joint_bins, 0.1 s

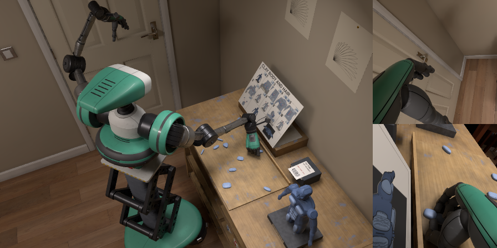R joints 43 9 26 37 135 95 -38, 445 -500 5, 10 -24 -96, -93 -37 -1, 4, tips 18 32 106, 18 60 108, 7 44 70, -10 40 62, -21 39 56. L joints 107 57 -46 96 79 -115 32, 431 306 629, 0 0 -100, -100 0 0, 96, tips 15 12 123, 21 -106 124, 4 -106 125, -13 -107 122, -28 -104 102. Torso joints 330. Base. Camera -758 -822 1633, 56 37 -74, 47 -88 -9

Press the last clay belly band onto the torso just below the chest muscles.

128 128 128 128 128 128 128 5 128 128 128 128 128 128 128 128 127 128 129 128 128 128 128 128 128 128 128 128 128 128 255 128 128 128 128 128 128 128 128 128 128 128 128 128 128 128 128 128 128 128
